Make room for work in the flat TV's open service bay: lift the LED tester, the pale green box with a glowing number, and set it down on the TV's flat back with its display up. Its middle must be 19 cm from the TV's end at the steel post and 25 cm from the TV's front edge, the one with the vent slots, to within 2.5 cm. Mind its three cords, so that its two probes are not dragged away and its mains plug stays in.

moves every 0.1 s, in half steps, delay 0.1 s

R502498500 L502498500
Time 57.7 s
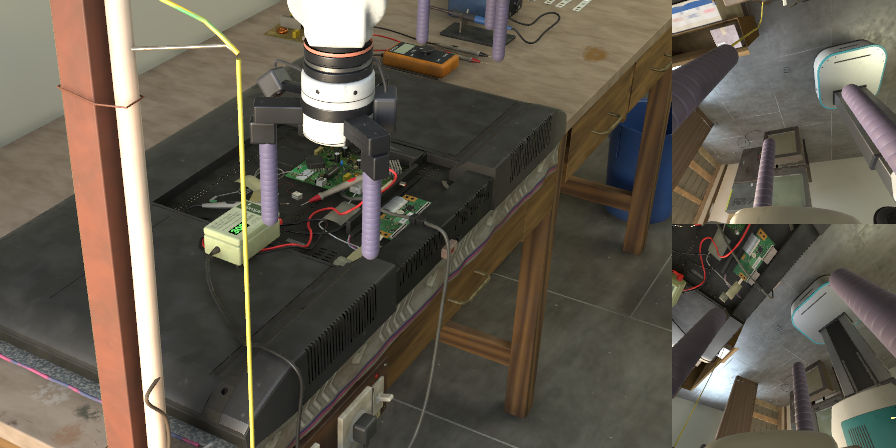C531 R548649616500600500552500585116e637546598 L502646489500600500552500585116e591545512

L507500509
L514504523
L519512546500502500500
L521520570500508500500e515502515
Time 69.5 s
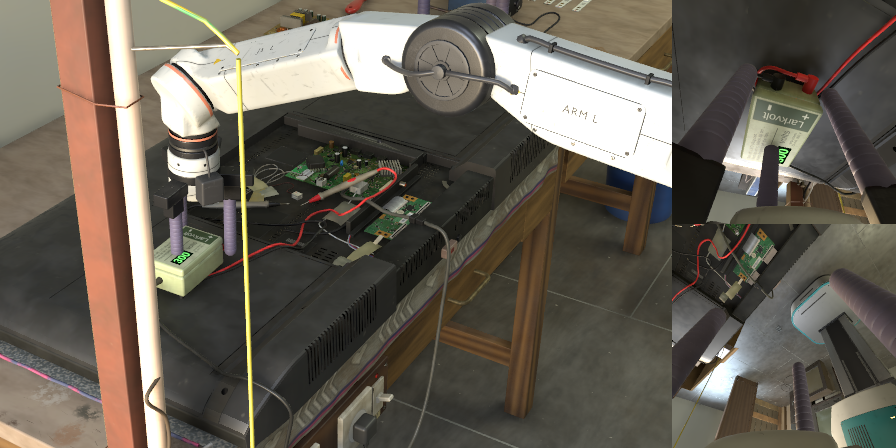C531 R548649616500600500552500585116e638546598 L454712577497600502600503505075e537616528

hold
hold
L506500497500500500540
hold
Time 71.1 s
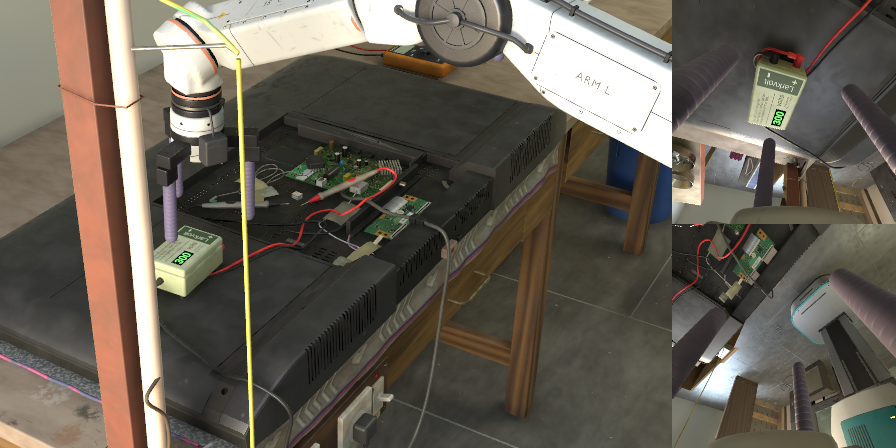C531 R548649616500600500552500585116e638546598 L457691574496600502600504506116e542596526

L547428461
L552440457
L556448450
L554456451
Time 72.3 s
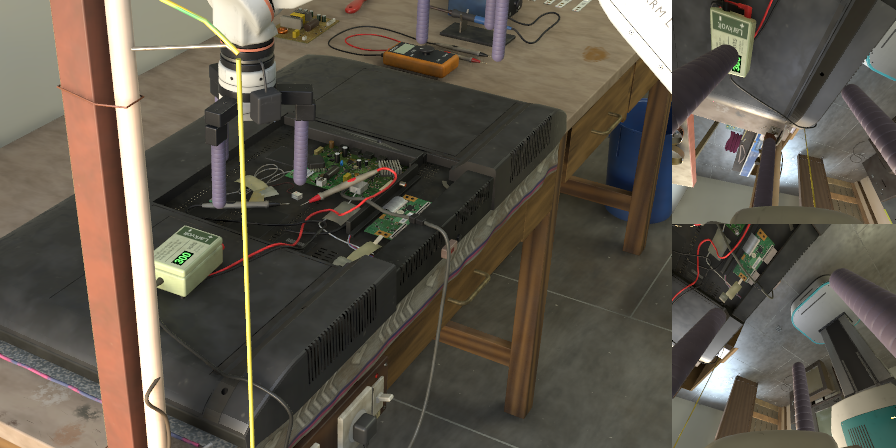C531 R548649616500600500552500585116e638546598 L474673559497600502600503506116e557567518

hold
hold
hold
hold
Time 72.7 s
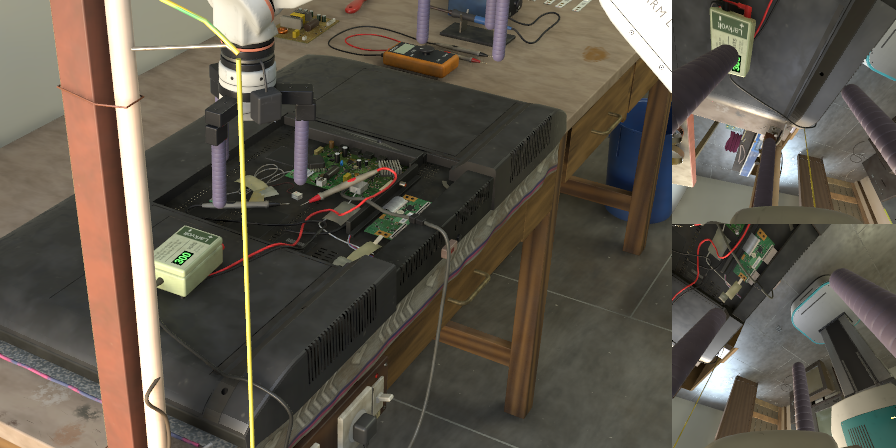C531 R548649616500600500552500585116e638546598 L474673559497600502600503506116e557567518

hold
hold
hold
hold
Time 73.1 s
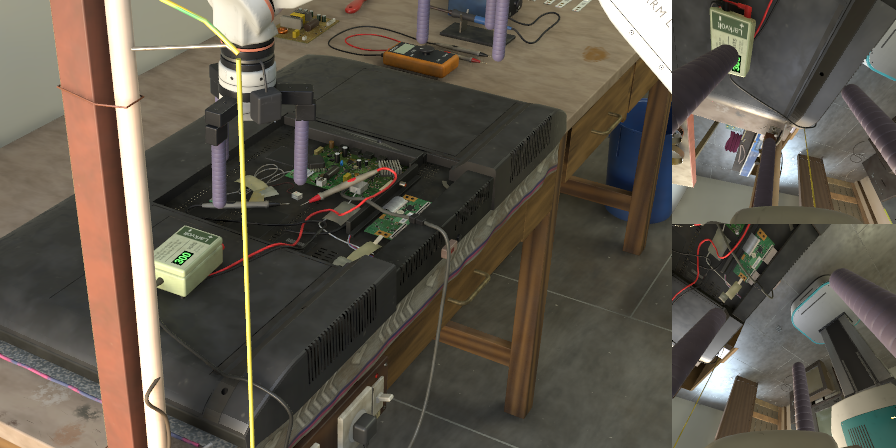C531 R548649616500600500552500585116e638546598 L474673559497600502600503506116e557567518

done
